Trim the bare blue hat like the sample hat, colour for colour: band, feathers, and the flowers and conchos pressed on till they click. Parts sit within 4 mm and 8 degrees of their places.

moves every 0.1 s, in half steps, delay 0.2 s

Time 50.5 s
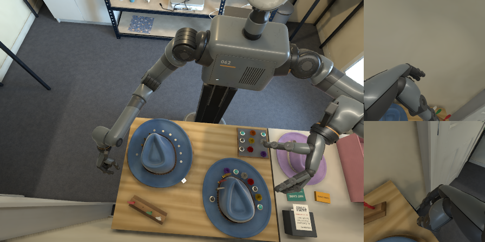C567 R420758289556574463418544464009t517529624i525565625m506543575r487540566e468704388 L567630272414551492488495599096t517513622i529394623m506393625r482393621e677650328

R483480514506520470500
R483480514506520472500
R484478512508520472500
R486480511508520472500
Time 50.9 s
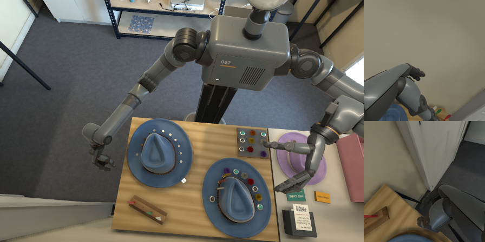C567 R416753292565562456425563479009t517529624i525564625m506543575r487540566e465701385 L567630272414551492488495599096t517513622i529394623m506393625r482393621e677650328

R486482511506520472500
R488486511506520472500
R490488510508520472500
R490488510508520470500
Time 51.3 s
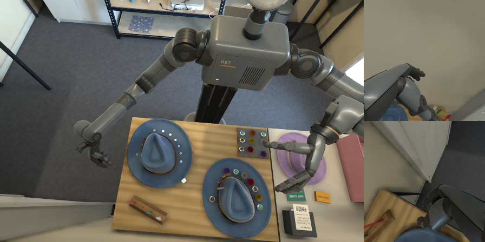C567 R413749294570552450437577492009t517529624i525564625m506543575r487540566e463700383 L567630272414551492488495599096t517513622i529394623m506393625r482393621e677650328

R491490508506520470500
R493490506506520472500
R493490508508520472500
R493490508508520472500
